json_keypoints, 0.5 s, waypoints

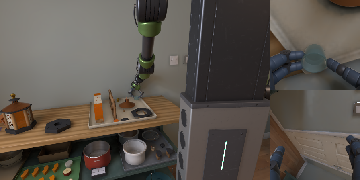R 477 -259 246, 84 -8 -54, 53 -5 84, 126, tips 0 -75 146, 12 74 147, -12 74 147. L 708 296 24, 13 -4 -99, 26 97 0, 40, tips 0 29 129, 12 -29 131, -12 -28 131. Base. Camera -594 288 487, 96 1 -29, 0 -100 -3
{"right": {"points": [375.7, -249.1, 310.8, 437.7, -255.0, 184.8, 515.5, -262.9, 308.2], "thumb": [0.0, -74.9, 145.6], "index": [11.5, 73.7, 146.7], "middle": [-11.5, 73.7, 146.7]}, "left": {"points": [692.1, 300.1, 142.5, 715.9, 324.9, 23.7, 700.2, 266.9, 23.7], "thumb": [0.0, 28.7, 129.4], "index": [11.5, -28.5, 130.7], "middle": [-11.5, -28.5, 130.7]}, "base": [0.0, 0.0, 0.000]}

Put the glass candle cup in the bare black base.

{"right": {"points": [375.6, -249.3, 310.8, 437.6, -255.1, 184.9, 515.4, -263.0, 308.3], "index": [11.5, 73.6, 146.8], "middle": [-11.5, 73.6, 146.8]}, "left": {"points": [692.2, 300.3, 154.0, 713.9, 317.6, 35.1, 702.3, 274.6, 35.1], "thumb": [0.0, 21.5, 126.2], "index": [11.5, -23.0, 129.3], "middle": [-11.5, -23.0, 129.3]}, "base": [0.1, 0.0, 0.000]}
